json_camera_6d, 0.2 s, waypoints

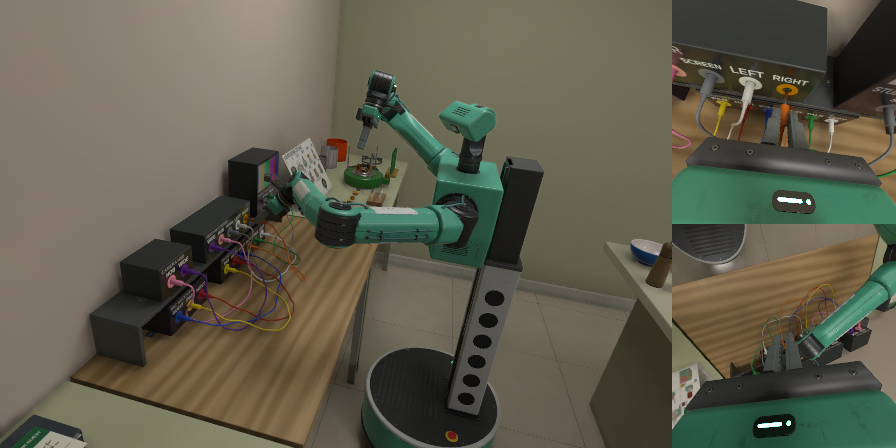R 84 -259 1381, -31 94 11, -22 5 -97, 5. L -269 -18 1456, -74 52 43, 25 -39 89, 12. Base. Camera 785, 8 -91 -42
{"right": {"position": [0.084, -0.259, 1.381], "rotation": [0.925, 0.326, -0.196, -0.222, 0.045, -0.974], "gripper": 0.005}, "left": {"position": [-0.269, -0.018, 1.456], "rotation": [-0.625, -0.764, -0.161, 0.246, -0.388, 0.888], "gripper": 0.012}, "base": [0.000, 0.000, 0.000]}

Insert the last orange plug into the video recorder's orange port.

{"right": {"position": [0.084, -0.259, 1.381], "rotation": [0.927, 0.323, -0.189, -0.219, 0.059, -0.974], "gripper": 0.008}, "left": {"position": [-0.273, -0.019, 1.457], "rotation": [-0.625, -0.763, -0.162, 0.244, -0.389, 0.888], "gripper": 0.000}, "base": [0.000, 0.000, 0.000]}
